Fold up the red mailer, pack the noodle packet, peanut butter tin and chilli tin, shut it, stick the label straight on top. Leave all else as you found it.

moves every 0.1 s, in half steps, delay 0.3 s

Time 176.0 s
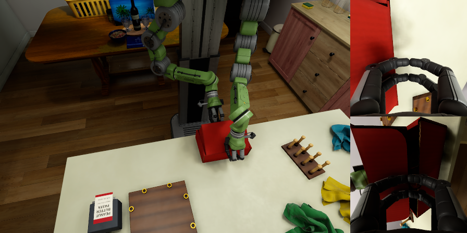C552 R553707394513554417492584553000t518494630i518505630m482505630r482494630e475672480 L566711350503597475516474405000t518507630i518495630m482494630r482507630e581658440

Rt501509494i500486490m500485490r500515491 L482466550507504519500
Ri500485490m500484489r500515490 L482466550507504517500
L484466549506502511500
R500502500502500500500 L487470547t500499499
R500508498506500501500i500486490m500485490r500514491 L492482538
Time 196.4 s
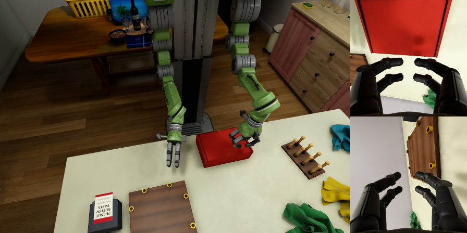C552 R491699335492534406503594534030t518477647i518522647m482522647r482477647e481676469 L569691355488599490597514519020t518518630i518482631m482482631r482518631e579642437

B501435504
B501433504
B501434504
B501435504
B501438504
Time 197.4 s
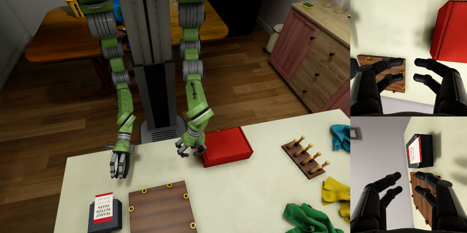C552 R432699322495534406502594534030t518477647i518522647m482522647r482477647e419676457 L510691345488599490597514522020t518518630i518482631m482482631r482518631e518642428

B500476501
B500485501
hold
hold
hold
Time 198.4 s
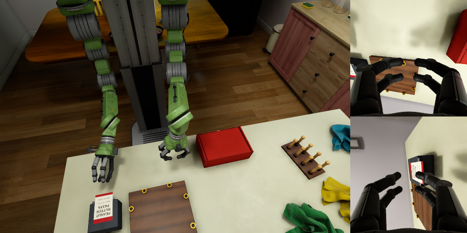C552 R417699319495534406502594534030t518477647i518522647m482522647r482477647e399676452 L494691342488599490596514522020t518518630i518482631m482482631r482518631e498642424

hold
R502502502
R506518499
R507536495
R508552487
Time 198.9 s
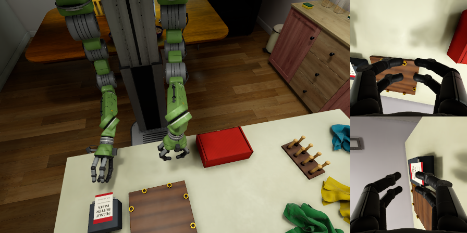C552 R416699319495534406502594534030t518477647i518522647m482522647r482477647e399676452 L493691342488599490596514522020t518518630i518482631m482482631r482518631e498642424

R507562483500498500500
R506552485
R502534489
R499514494
hold
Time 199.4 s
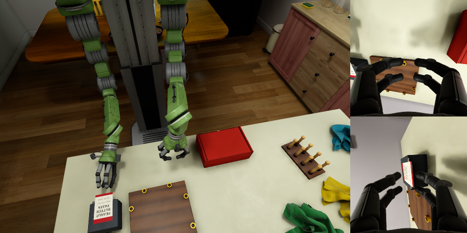C552 R418711315496534406501594534030t518477647i518522647m482522647r482477647e400677449 L493691342488599490596514522020t518518630i518482631m482482631r482518631e498642424

hold
hold
R500500488
R498500474
R497498468
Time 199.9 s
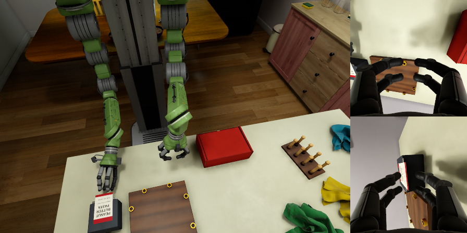C552 R418714314496534406501594534030t518477647i518522647m482522647r482477647e401678446 L493691342488599490596514522020t518518630i518482631m482482631r482518631e498642424

R497498470
R499498482
hold
hold
hold
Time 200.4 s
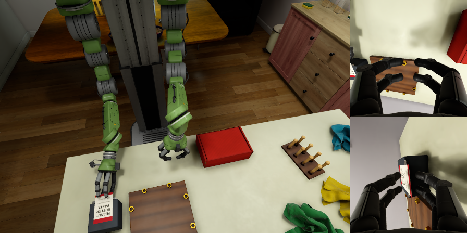C552 R417714307496534406501594534030t518477647i518522647m482522647r482477647e402677441 L493691342488599490596514522020t518518630i518482631m482482631r482518631e498642424

Rt500503500i500497500m500497500r500503500
Rt500505500i500495500m500495500r500505500
Rt500506500i500495500m500495500r500505500
Rt500505500i500495500m500495500r500505500
Rt500505500i500495500m500495500r500505500
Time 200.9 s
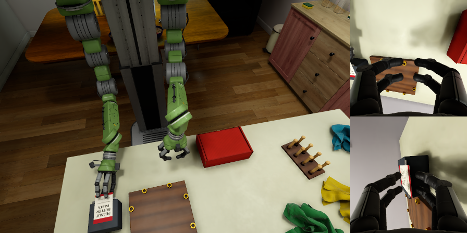C552 R417714307496534406501594534027t518478647i518521647m482521647r482478647e402677440 L493691342488599490596514522020t518518630i518482631m482482631r482518631e498642424

Rt500505500i500495500m500495500r500505500
Rt500505500i500495500m500495500r500506500
Rt500505500i500495500m500495500r500506500
Rt500505500i500495500m500495500r500506500
Rt500505500i500495500m500495500r500506500
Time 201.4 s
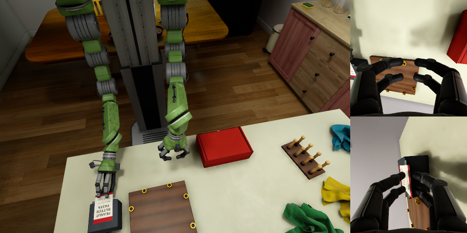C552 R417714307496534406501594534010t518487647i518514647m482514647r482486647e402677440 L493691342488599490596514522020t518518630i518482631m482482631r482518631e498642424

Rt500505500i500495500m500494500r500506500
Rt500502499i500496498m500496498r500504498
Rt500507496i500489494m500489494r500511494
R500498500t500512493i500483490m500482490r500518490
Rt500513493i500482491m500482490r500519490
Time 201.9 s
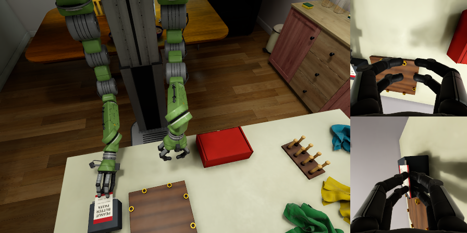C552 R417714307496534406501594534000t518493647i518508647m482508647r482493648e402677440 L493691342488599490596514522020t518518630i518482631m482482631r482518631e498642424

R501498504
R501490508
R502480510
R500470514m500483491
R500460514498500500500
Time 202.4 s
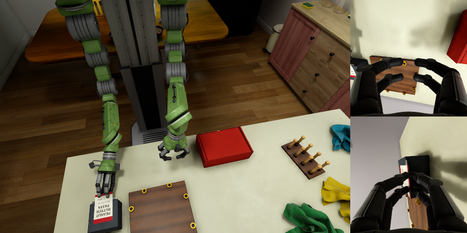C552 R417714307496534406501594534000t518494646i518506646m482506646r482495646e402677440 L493691342488599490596514522020t518518630i518482631m482482631r482518631e498642424

R501448516494500501500
R501438518492500501500
R501434518490500500500
R501436516490500500500
R500450514490500500500
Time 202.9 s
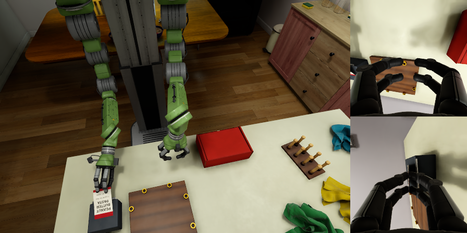C552 R417704310496532405501595532000t518494646i518506646m482506645r482495646e401677443 L493691342488599490596514522020t518518630i518482631m482482631r482518631e498642424

R500466510
R501482506
hold
hold
hold
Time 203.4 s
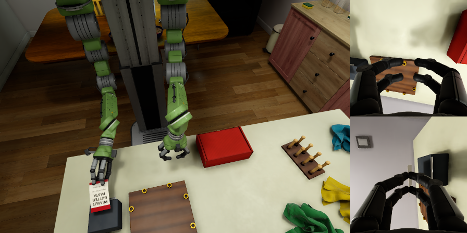C552 R417692313496526404501597526000t518494646i518506646m482506645r482495646e400676449 L493691342488599490596514522020t518518630i518482631m482482631r482518631e498642424

R498498502 B500503504
B499511517
B498523535
R509496505498502502500i500484492m500484493 B496535552
B495543562
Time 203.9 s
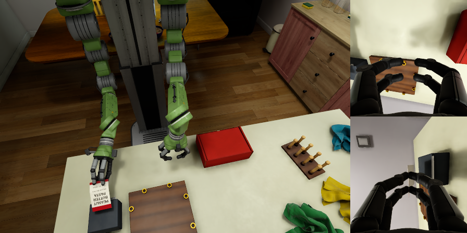C552 R419692313497526404501597526000t518494646i518506646m482506645r482495646e400676449 L495691342489599490596514523020t518518630i518482631m482482631r482518631e498642424

B494547568
B494546567
B495540559
B496530546
B497519529
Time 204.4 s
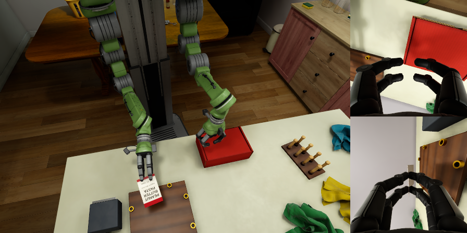C552 R473691319515525405495597525000t518494646i518506646m482506646r482495646e424676447 L542691362490599488590514542020t518518630i518482631m482482631r482518631e524642441

hold
hold
hold
hold
R505496503500498500500
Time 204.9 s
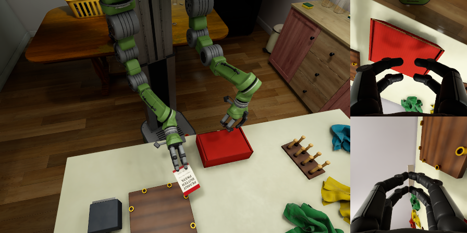C552 R502691327526525407493597524000t518495646i518506646m482506646r482495646e442676449 L565691379492599486584514552020t518518630i518482631m482482631r482518631e542642458

hold
R501496506
hold
hold
hold
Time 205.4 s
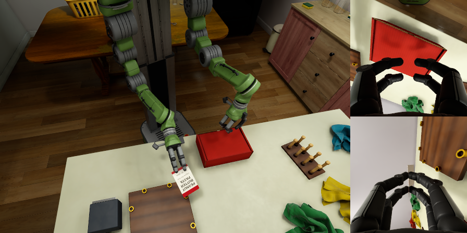C552 R501691326527526407493597525000t518495646i518506646m482506646r482495646e441676449 L564691378492599487584514552020t518518630i518482631m482482631r482518631e542642457

R510498511500502500500 L509502490500506500500
R525498526498504500500 L522508476500512500500
R548500545498506500500 L544514456500522500500
R564502558498510498500 L559520440500532500500
R573500565498512498500 L566524430498536500500
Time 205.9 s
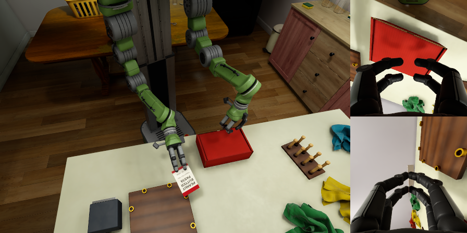C552 R502691328526526407493597525000t518494646i518506646m482506646r482495646e441676449 L565691376492599487586514550020t518518630i518482631m482482631r482518631e543642457

R574500569496512499500 L564524431498534498500
R574500571496512501500 L550516447498528498500
R577500573496512501500 L533508464498520498500
R579498574496512499500 L516502483498510498500
R577500575498512498500
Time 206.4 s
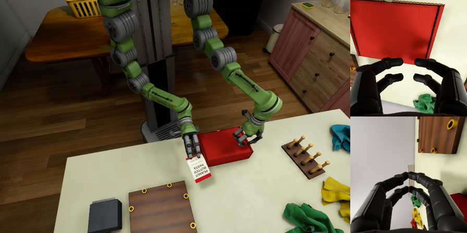C552 R519692343517523404496597523000t518495646i518506646m482506646r482495646e444677448 L580697360488599491596514525020t518518630i518482631m482482631r482518631e554634439

R579500574498512500500
R579500574498512500500
R579500572498512500500
R576500571498510498500
R567506562500510498500 L498498502
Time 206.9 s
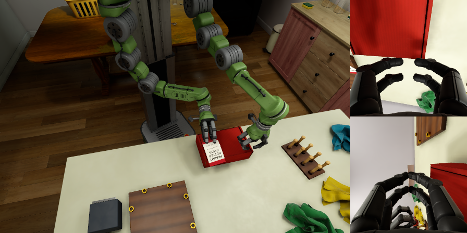C552 R539692362507519402498598519000t518495646i518506646m482506646r482495646e459675446 L583698357488599491597514519020t518518630i518482631m482482631r482518631e558628432

R555514552502508500500
R534526533502506500500
R515534518504502499500
R503532506506500499500
R498522502
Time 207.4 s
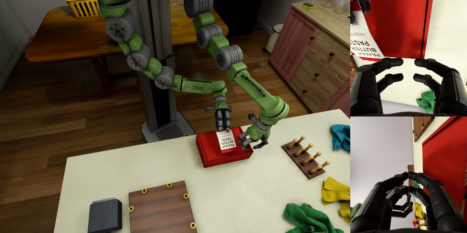C552 R557694377498518402500598518000t518495646i518506646m482506646r482495646e481668447 L583698357488599491597514519020t518518630i518482631m482482631r482518631e558628432

R496512501
hold
hold
R498498500
hold
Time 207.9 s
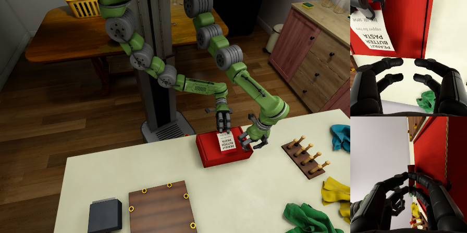C552 R558700379497520402501598520000t518495646i518506646m482506646r482495646e486666448 L583698357488599491597514519020t518518630i518482631m482482631r482518631e558628432

hold
hold
R496498499 L494496503
hold
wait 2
R497504505 L474506500499500496500
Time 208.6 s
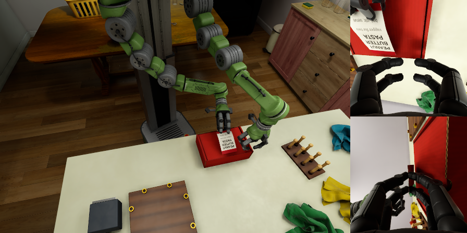C552 R558700379497521402501598521000t518495646i518506646m482506646r482495646e485666447 L583698357488599491597514519020t518518630i518482631m482482631r482518631e558628432

R497510507 L447516497501500492500
R495512507 L420526495502500488500
R495510507502500500500 L411526490504500485500
R497506505 L420534493504500487500
L440536494502498489500
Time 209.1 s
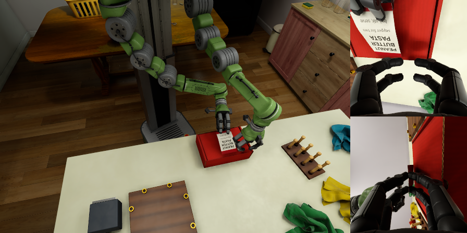C552 R558702379497520402501598520000t518495646i518506646m482506646r482495646e486666448 L577700356491599491598510519020t518518630i518482631m482482631r482518631e554631433

L467540499
L488540502
L500532502
L500522502
L498510502
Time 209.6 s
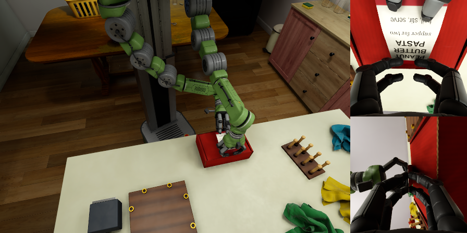C552 R558703380497521402501598521000t518495646i518506646m482506646r482495646e486666448 L562710354500600493598501520020t518518630i518482631m482482631r482518631e543637433

L497508505
Lt500501502
Rt501513493i500485493m500483491
Rt500510495i500489495m500487494r500513493 Lt500502502
Rt500503498i500496498m500495498r500505498 Lt500502503
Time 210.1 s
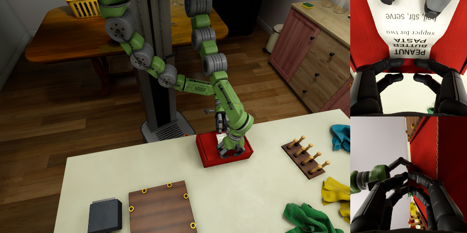C552 R558703380497521402500598521000t518494646i518505645m482506646r482495646e486666448 L562713354500600493598501520019t518517629i518482630m482482631r482518631e543637432

Rt500499500i500501500m500501500r500499500 Li500499502
Rt500499500i500501500m500501500r500499500
Rt500499500i500502500m500502500r500498500
Rt500498500i500502500m500502500r500498500 Lt500503503
Rt500494500i500506500m500506500r500493500
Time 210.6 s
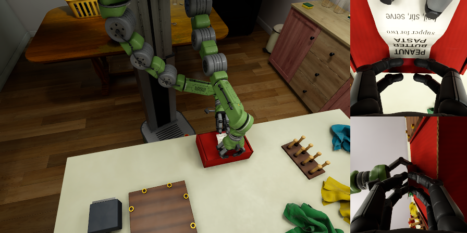C552 R558703380497521402501598521000t518492646i518507646m482507646r482494646e486666448 L562713354500600493598501520019t518517630i518483630m482482631r482518631e543637432

Rm500507500 Li500498502
Rm500507500
Ri500503501m500507501r500497500
Rm500507501
Rm500507501 Lt500503503
